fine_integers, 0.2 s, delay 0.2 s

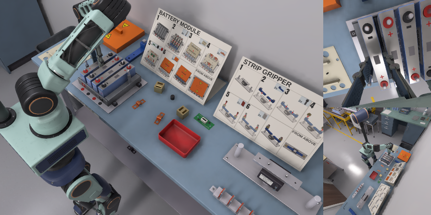R 406 226 956, 1 -2 -100, 0 -100 2, 33. Base. Camera -124 -682 1914, 44 41 -80, 68 -74 0
40554,22608,95594,31173,-25,81,3282,0,0,0

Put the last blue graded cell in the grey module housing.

40553,22606,95494,31173,-25,81,4783,-7,5,1
